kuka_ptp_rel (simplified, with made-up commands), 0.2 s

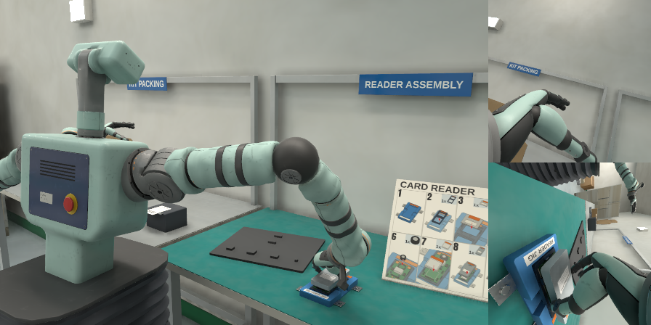R joints 40 105 -87 93 9 48 -15, 380 -512 47, 62 -6 -79, 14 99 4, 34, tips 13 8 105, 13 72 106, 5 38 53. L joints -9 67 30 137 51 -29 104, 442 309 375, 62 -76 -23, -76 -49 -44, 81, tips 13 10 103, 18 -89 104, 3 -89 105. Torso joints 238. Base. Camera -609 -870 566, 83 53 -20, 54 -84 -1

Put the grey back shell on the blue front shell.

R: PTP_REL {A1 0.05, A2 -0.06, A3 0.05, A4 0.14, A5 0.06, A6 -0.27, A7 0.10}
R: GRIP(18.9)
